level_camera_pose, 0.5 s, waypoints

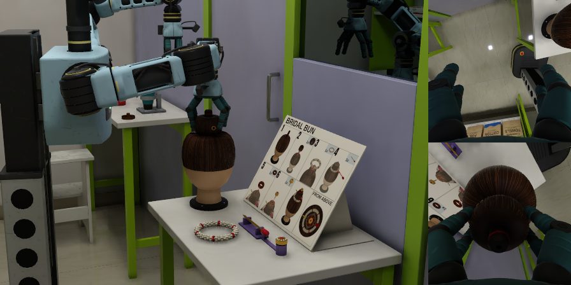R -19 405 1816, 0 100 0, -96 0 29, 67, tips 19 -42 131, 19 41 131, -19 43 131, -19 -44 131. L -139 256 2090, 0 100 0, 14 0 -99, 112, tips 19 66 131, 19 -66 131, -19 -66 131, -19 66 131. Base. Camera 665, 0 25 97, 100 0 0
R495601704500600500404500529067t500500500i500500500m500500500r500500500 L465564772500600500514500401112t500500500i500500500m500500500r500500500 B500500500

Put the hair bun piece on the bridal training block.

R495601704500600500404500529112t500449483i500550483m500549483r500453484
